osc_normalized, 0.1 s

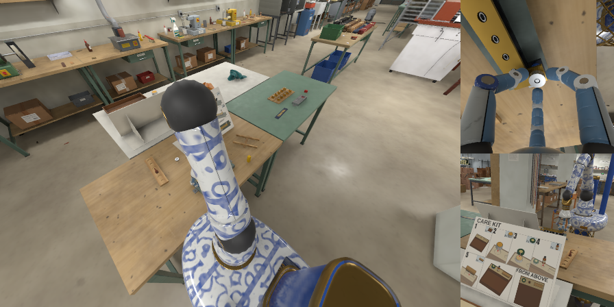R 358 -103 71, 0 0 -100, -63 77 0, 30, tips 0 -23 146, 20 11 147, -20 12 146. Base. Camera -7 94 760, 44 -48 -76, -74 -68 0

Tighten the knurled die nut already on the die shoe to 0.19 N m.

[0.003, 0.000, 0.001, 0.000, 0.000, 0.000, 0.58, 0.000, 0.006, 0.000, -0.010, -0.003, 0.000, 0.007, -0.007, -0.004, 0.000, 0.000, 0.000]
